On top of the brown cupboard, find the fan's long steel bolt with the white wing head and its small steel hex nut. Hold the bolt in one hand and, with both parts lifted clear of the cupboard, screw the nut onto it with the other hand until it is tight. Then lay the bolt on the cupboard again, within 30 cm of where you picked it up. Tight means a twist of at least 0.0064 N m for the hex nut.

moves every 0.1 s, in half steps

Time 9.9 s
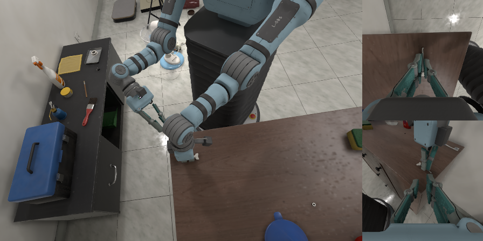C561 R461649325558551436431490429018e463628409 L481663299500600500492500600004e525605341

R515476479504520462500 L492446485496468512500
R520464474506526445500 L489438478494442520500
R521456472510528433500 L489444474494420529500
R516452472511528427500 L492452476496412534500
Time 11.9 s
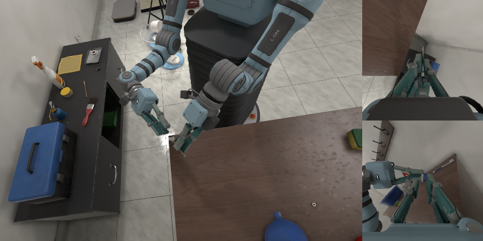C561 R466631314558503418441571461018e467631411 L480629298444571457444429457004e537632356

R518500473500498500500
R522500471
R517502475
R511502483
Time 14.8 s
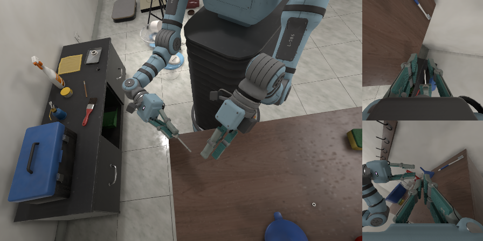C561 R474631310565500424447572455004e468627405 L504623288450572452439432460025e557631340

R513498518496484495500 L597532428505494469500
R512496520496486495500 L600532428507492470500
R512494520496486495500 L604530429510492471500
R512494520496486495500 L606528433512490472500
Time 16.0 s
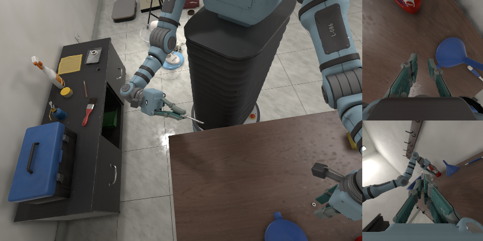C561 R480627323582481446472569433004e464623404 L572645256498599487429489430025e585606320

R500492513496494495500 L520536514521500495500
R502496510497494496500 L503526517513502496500
R501496507496496498500 L496516512509502496500
L497508505
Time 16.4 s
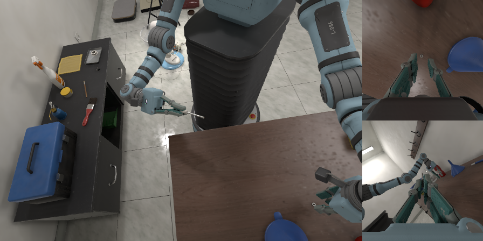C561 R480625326584478450476568430004e463622403 L575651259500600500429499430025e582603318

R500500500500500500500
hold
hold
hold
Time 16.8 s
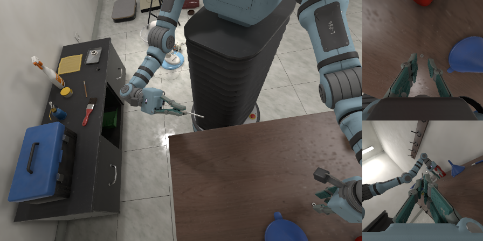C561 R480625325584478450476568430004e463622403 L574652259500600500429500430025e581603318

L500518500500504500493
L502536501
L504540502500504500500
L502536501
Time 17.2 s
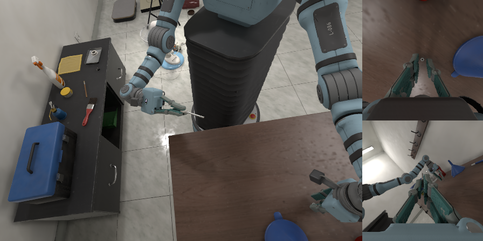C561 R480625325584478450476568430004e463622403 L575658259500600500427500432018e581605319

L500528500
L500520500
L500512500
hold
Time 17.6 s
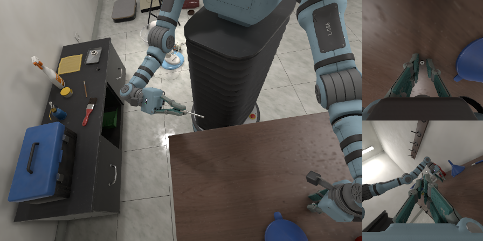C561 R480625326584478450476568430004e463622403 L575662259500600500427500432018e580605319

L500506500
hold
L500506500500500500491
L500506500500500500491
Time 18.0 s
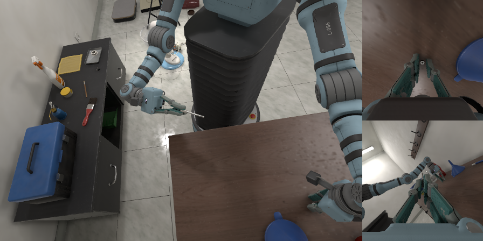C561 R480625326584478450476568430004e463622403 L575663259500600500427500432010e580605319

L500506500500500500492
L500504500500500500497
R500500500
hold
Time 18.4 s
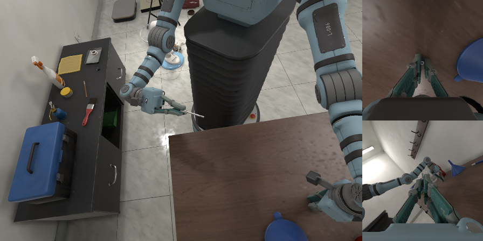C561 R480625326584478450476568430004e463622403 L575663259500600500427500432006e581606319

hold
hold
L482478500501504507500
L461454502500510518500
L432448510500520531500
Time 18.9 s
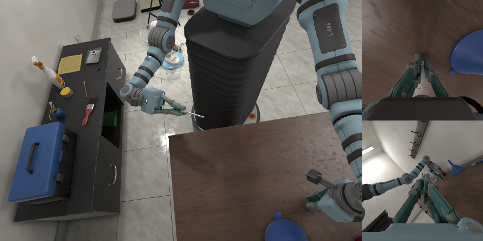C561 R480625325584478450476568430004e463622403 L571658259494600500424495435006e581605319

L407450524501528546500
L395452534502534553500
L396456541501536555500
L398456551503538555500
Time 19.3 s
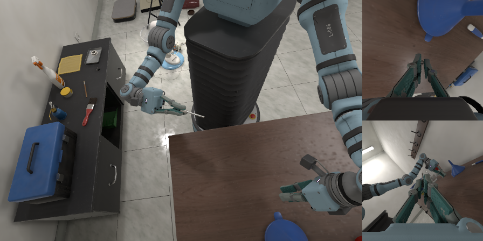C561 R480625326584478450476568430004e463622403 L549648266460592505418466454006e583608321

L407454558504538554500
L410446566503538555500
L422444570506534555500
L430442576506534555500
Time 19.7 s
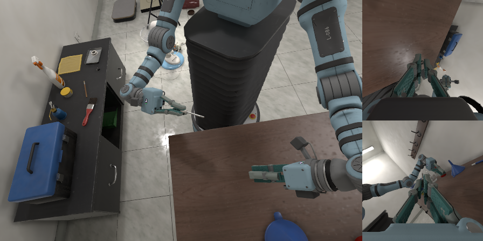C561 R480625326584478450476568430004e463622403 L532639277435574518425440473006e585612323

L437438580508534554500
L444436584511532553500
L452436585510530550500
L460446578509526543500
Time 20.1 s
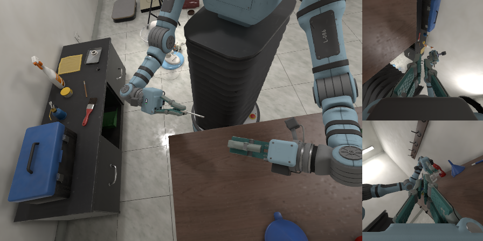C561 R480625326584478450476568430004e463622403 L517624297418540540451414485006e586618327

L468460562510518534500
L471474548508512524500
L476488533504508513500
L486494518504504506500
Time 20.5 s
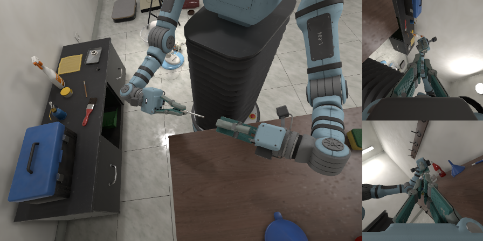C561 R480625326584478450476568430004e463622403 L510618307416524549465407485006e585622330

hold
hold
hold
hold
L494500504529494483500
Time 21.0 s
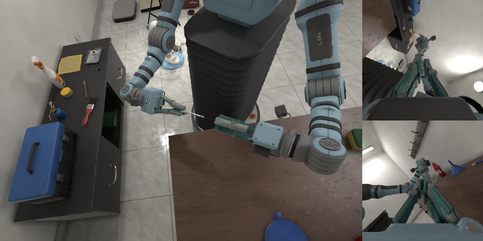C561 R480625326584478450476568430004e463622403 L510618308416522550466407485006e584623330

L487502507557486464500
L487502509567482458500
L489500508567480458500
L489502508568480459500
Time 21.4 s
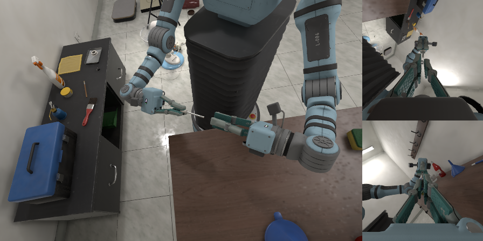C561 R480625326584478450476568430004e463622403 L507618309417523550448438441006e583624331

L490502506567482460500
L494502504568482459500
L497500501563482460500
L499500502537490476500
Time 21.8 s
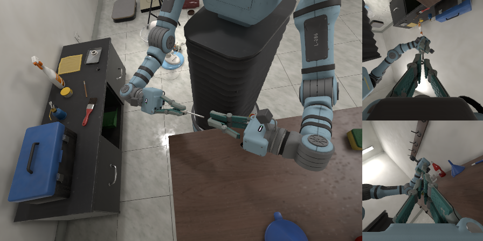C561 R480625326584478450476568430004e463622403 L505619310416523550447492416006e582625331

hold
L500500500
L500500500500500500500
hold
hold
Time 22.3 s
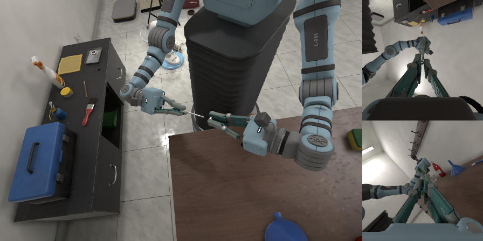C561 R480625326584478450476568430004e463622403 L505619310417523550448499415006e581625331

L491500504
L481502506
L483502507
L487502507
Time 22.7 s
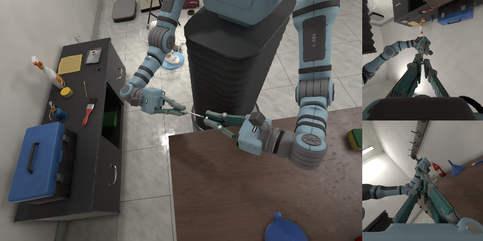C561 R480625326584478450476568430004e463622403 L503619311417523551448499415006e579625332

L493502505
L495500504503498499500
L496500503509496496500
L499500502516496490500
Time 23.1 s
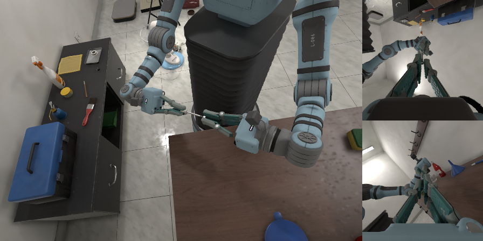C561 R480625326584478450476568430004e463622403 L501619312416522550449502414006e578626332

L499500502521496486500
L499500502521494486500
L499502502522494489500
L500502500522494489500
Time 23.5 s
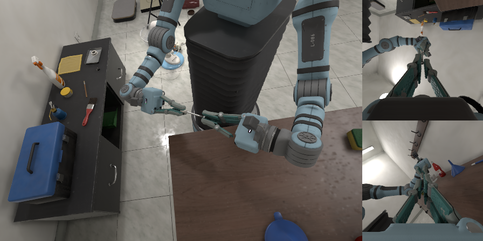C561 R480626326584478450476568430004e463622403 L501620312416522550454521414006e578626332

L500502500521494486500
L498500499521494486500
L497500501520494488500
L499498502520494488500
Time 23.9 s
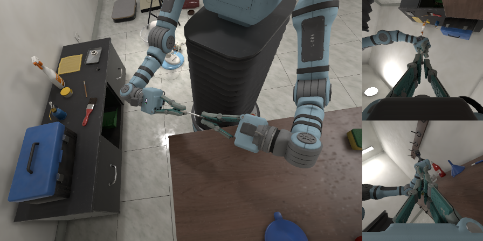C561 R480625326583478450476568430004e463622404 L501620312416523550460537416006e578626332

L501498503521494486500
L502498501520496488500
L502500501522496489500
L501500503522494489500
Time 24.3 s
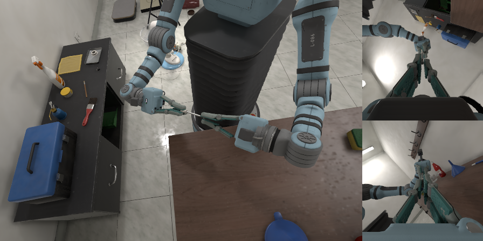C561 R480625326584478450476568430004e463622403 L501620312417523551468555423006e578626332

L499502502521494486500
L500502500521494486500
L500502500520494488500
L498500499520494488500
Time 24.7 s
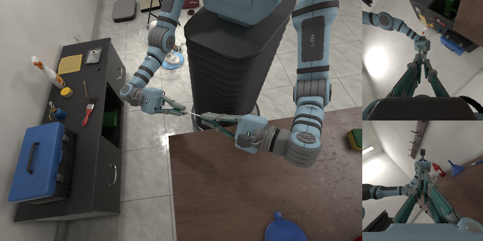C561 R480625326584478450476568431004e463622403 L501620312417523550477568431006e578626332

L498498499522494487500
L500498500520496488500
L499500502511498492500
L498500504503498499500
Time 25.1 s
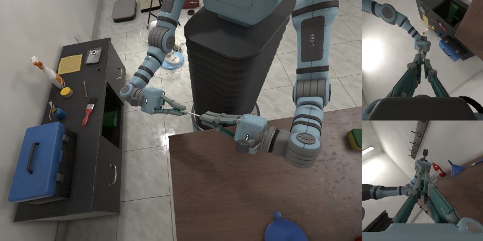C561 R480625326584478450476568430004e463622404 L501620312417523551486580441006e578626332

hold
L502500501500500500500
hold
hold
L499500502
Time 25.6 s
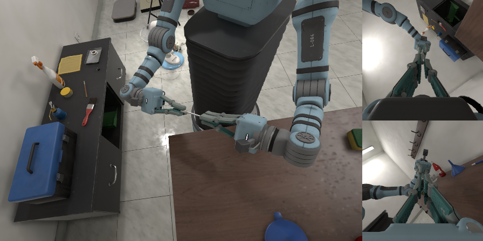C561 R480625326584478450476568430004e463622403 L501620313417523550486580441006e578627333

L496500503
hold
L499500502494502504500
L499500502464510522500
